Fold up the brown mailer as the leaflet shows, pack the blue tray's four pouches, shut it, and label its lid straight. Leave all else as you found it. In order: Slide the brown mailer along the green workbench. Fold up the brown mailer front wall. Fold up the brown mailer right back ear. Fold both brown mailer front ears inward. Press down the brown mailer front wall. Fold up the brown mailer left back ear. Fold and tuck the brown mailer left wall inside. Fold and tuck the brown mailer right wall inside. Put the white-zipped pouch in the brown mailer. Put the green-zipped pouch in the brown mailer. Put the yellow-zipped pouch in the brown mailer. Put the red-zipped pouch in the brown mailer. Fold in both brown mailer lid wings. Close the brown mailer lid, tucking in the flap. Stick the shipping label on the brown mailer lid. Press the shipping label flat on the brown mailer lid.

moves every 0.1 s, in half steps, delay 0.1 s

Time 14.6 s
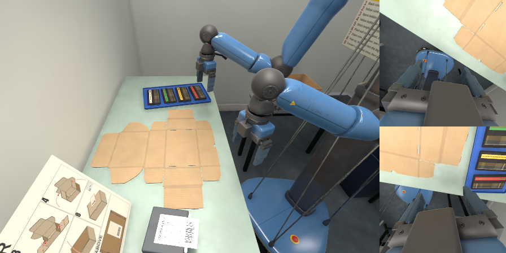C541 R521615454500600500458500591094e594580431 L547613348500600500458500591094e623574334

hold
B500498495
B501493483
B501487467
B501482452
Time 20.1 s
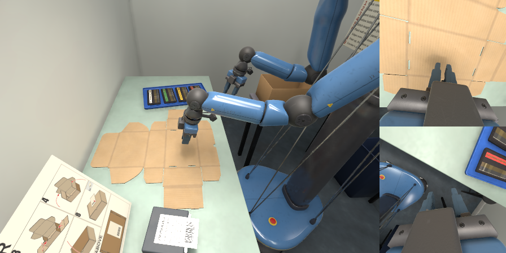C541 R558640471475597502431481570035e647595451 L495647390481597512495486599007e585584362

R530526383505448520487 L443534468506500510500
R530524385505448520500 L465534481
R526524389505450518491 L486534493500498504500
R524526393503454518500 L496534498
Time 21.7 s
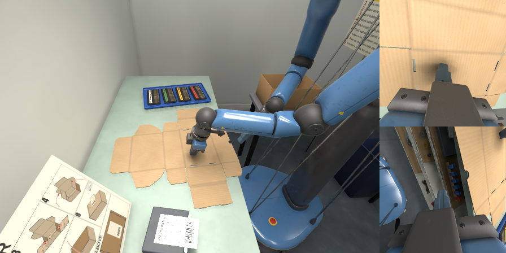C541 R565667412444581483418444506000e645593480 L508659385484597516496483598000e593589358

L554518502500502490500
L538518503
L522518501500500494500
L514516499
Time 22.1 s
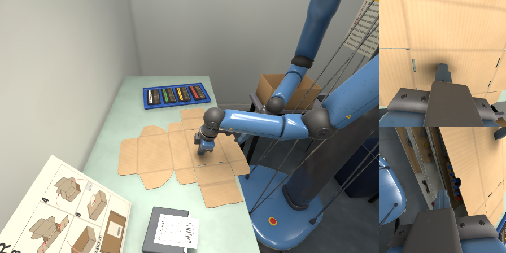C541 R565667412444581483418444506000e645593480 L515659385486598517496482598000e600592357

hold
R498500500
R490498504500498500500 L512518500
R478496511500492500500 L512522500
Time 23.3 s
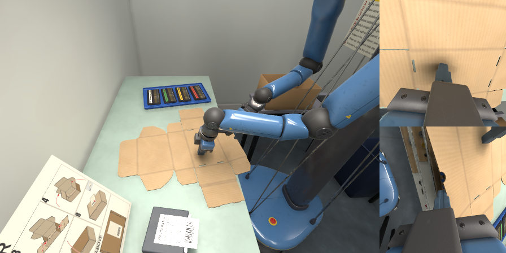C541 R555660418448582475417445494000e652593472 L515659386487598517496482598000e600592357

R476452495502500494500
R468452493500500494500
R458456492502500494500
R450462490502500492500
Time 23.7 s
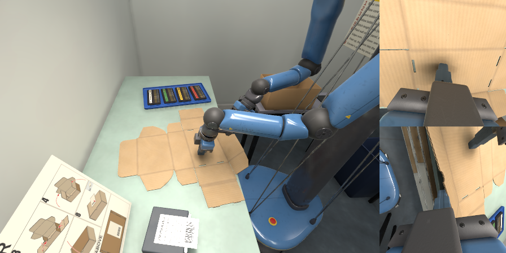C541 R550650417452584475414449493000e649594469 L515659386487598517496482598000e600592357

R444474490502500492500
R438486488502500494500
R438500488
R440512490
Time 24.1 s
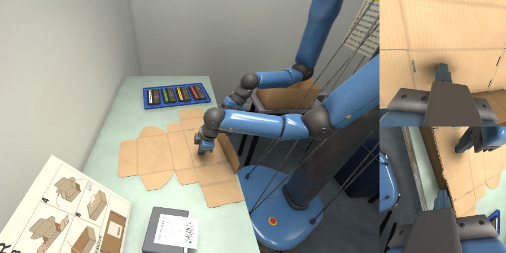C541 R538645414456587476412453491000e638597462 L515659386487598517496482598000e600592357

R448520492
R458522494
R476516497
R490506500
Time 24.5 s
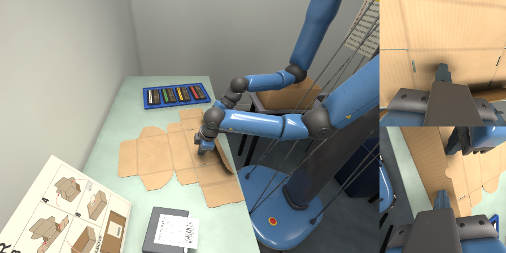C541 R528649412457587476412454492000e628598458 L515659386487598517496482598000e600592357

R496490506500504494500
R499472514498510490510
R493458522493522484508
R483450531493534476528
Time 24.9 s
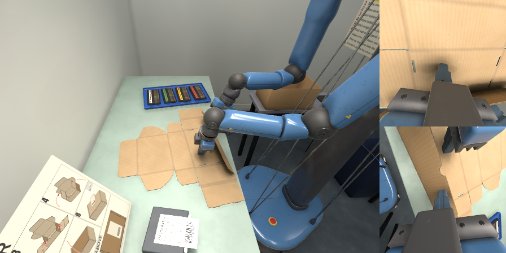C541 R528645415460589477409458497000e626598457 L515659386487598517496482598000e600592357

R461460531493548470500
R439482530493562468540
R427500529493568468540
R425506527495568470540
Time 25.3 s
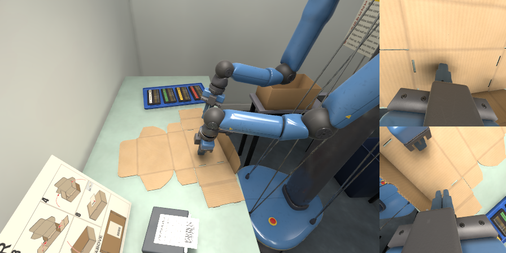C541 R518638421473595484409480537013e613597453 L515659386487598517496482598000e600592357

R425508527495568472540
R425510525495568472540
R427520521495566474540
R431530517497562476540
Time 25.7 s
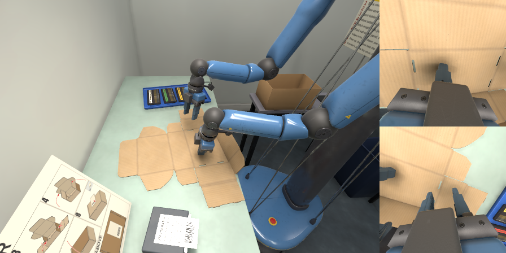C541 R501640427488599490438500579046e589590449 L515659386487598517496482598000e600592357

R442542510499552480540
R454550506501540486528
R466552501504530490500
R474546501504524492500
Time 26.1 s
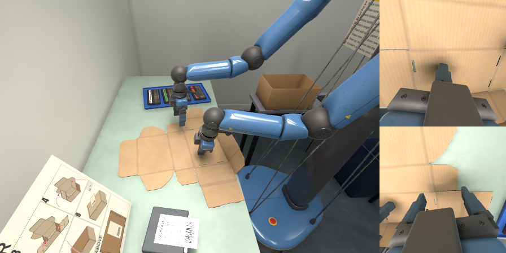C541 R489650429499600492471507596086e569577447 L515659386487598517496482598000e600592357

R482536499502516496500
R492520500502508498500
hold
hold
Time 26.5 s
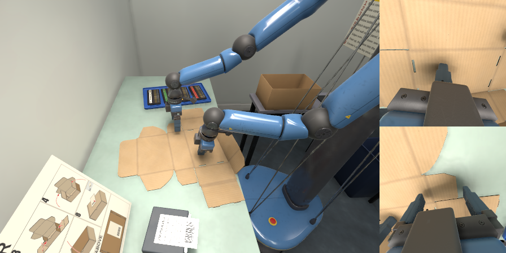C541 R486656430501600494482506598094e558565445 L515659386487598517496482598000e600592357

hold
hold
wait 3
R498502498
hold
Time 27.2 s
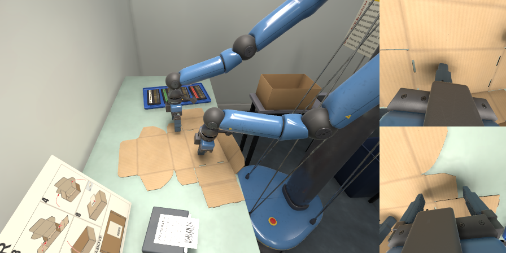C541 R486656429501600494482506598094e558565445 L515659386487598517496482598000e600592357

hold
hold
R500502500 L514522499
R504502506 L516522505498502496500 B502501503
R511502516500502500500 L520522513 B505501507
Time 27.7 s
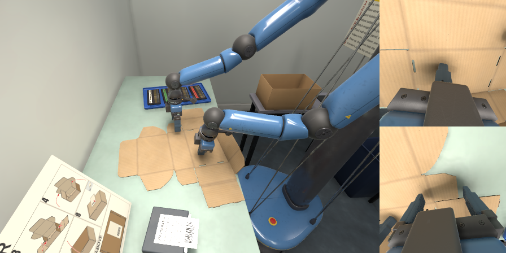C541 R486656429501600494482506598094e557565445 L515659386487598517496482598000e600592357

R515502524500504500500 L525522517500504496500 B507500510
R519502526500506500500 L527522519500506496500 B508499512
R518500528500506500500 L526522520498506496500 B508500513
R516502524500504500500 L524522518498504496500 B507500511
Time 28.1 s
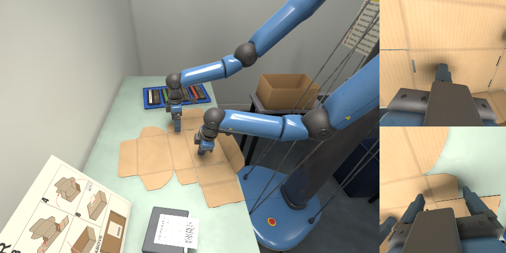C541 R486656429501600494482506598094e561573445 L515659386487598517496482598000e600592356

R512502516 L520522510500504496500 B505500508
L516522504
hold
hold
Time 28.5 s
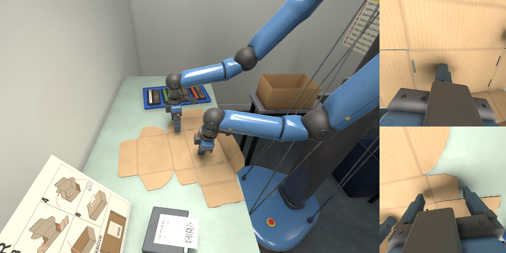C541 R486656429501600494481506598094e562577445 L515659386487598518495481598000e599592356

R496508498 L500500500500500500500
R492518496500498498500
R494518492500496500500 L498502500
R498512488
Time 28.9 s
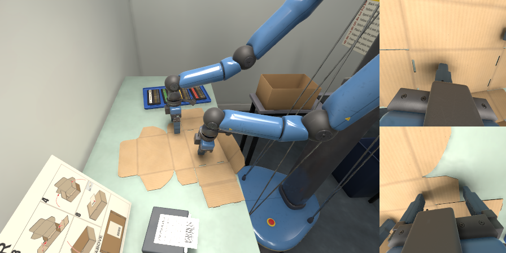C541 R485659428502600494480506598094e560575445 L515659386487598518495481598000e600593355

R502506486
R500500484
hold
hold
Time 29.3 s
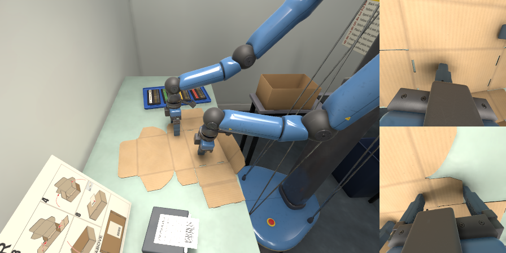C541 R485660426501600495479505598094e559574444 L515659385487598518495482598000e599592355

R504494494
R504486494
R504482494498500498500
R504480492
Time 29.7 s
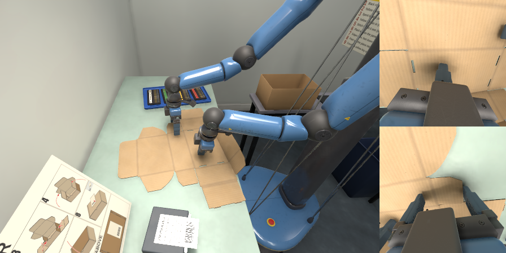C541 R485658425501600495479505598094e560575443 L515659385488598517495482598000e599592356

R504478490
R504476488
R504476488
R504482488
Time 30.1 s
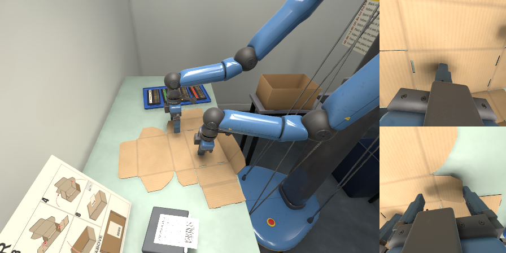C541 R486652424501600494479506598094e561576443 L515659385488598517495482598000e599592356

R502490492
hold
R498502512
R498510526
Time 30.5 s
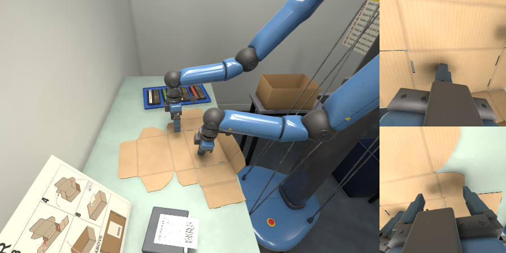C541 R486650423501600494479506598094e562577443 L515659385487598518495482598000e599592355

R500522528
R500532520
R498534510
R498530502
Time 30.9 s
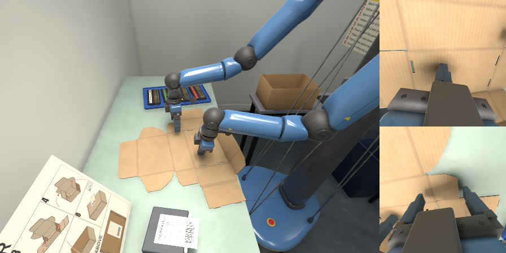C541 R486656428502600494479506598094e561576445 L515659385487598518495482598000e599592355

R500516500
R500504500
hold
hold
hold
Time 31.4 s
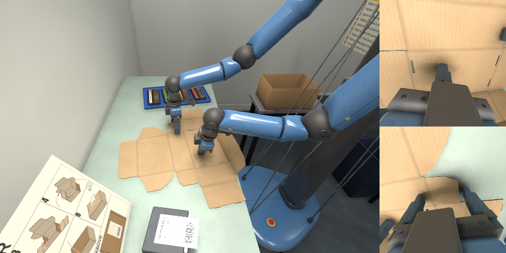C541 R486659428501600494479506598094e560575445 L515659385487598518495482598000e599592356

hold
hold
R500500502
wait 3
R496502492500498500500
R494504486
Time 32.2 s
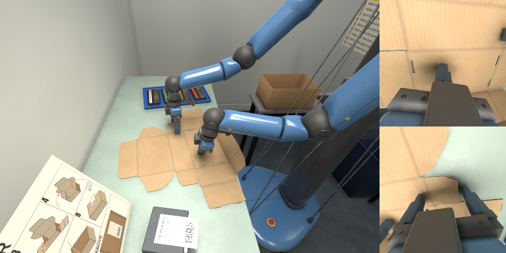C541 R486659428501600494479506598094e560575445 L515659385487598518495482598000e599592356

R496504484
R500502484
R502500488
hold
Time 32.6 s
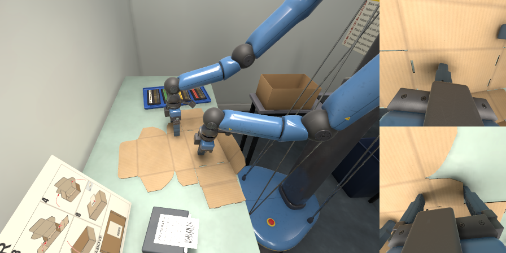C541 R485660425501600494478506597094e558573443 L515659385487598518495482598000e599592356

R502494496
R502486494
R502482494
R504480494
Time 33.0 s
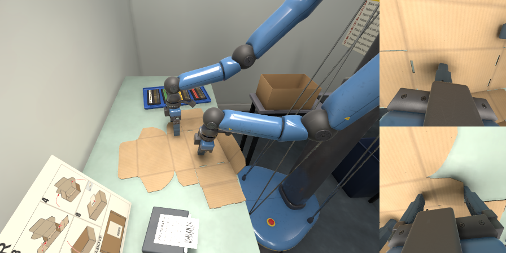C541 R485657425501600494478506597094e559575443 L515659385488598518495482598000e599592356

R504478492
R504476490
R502476490
R502480490
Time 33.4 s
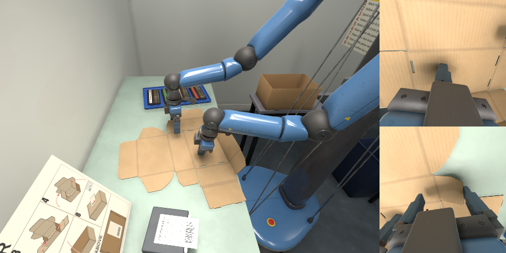C541 R486653423501600494478506597094e561576443 L515659385487598518495482598000e599592355

R502488494
R500498500
R500504514
R498508524
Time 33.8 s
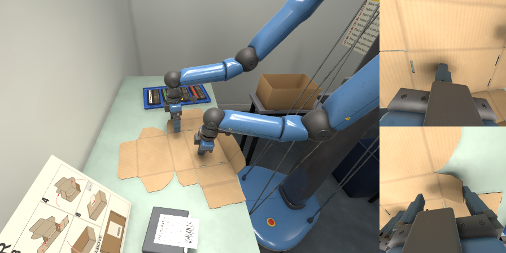C541 R486650422501600494478506597094e562577443 L515659385487598518495482598000e599592355

R498520524
R498530520
R498534512
R498530504
